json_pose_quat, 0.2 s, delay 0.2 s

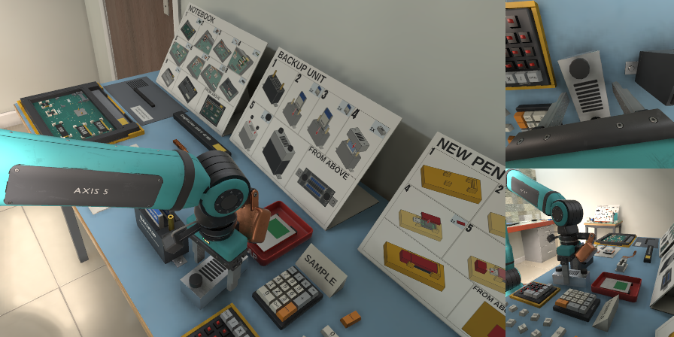R 558 -310 33, 0 0 -100, 19 98 0, 80. Camera 186 -557 651, 70 35 -63, 50 -86 8
{"arm": {"position": [0.558, -0.310, 0.033], "rotation": [0.001, 0.097, 0.995, 0.000], "gripper": 0.080}}

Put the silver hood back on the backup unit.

{"arm": {"position": [0.558, -0.311, 0.032], "rotation": [0.000, 0.097, 0.995, 0.001], "gripper": 0.046}}
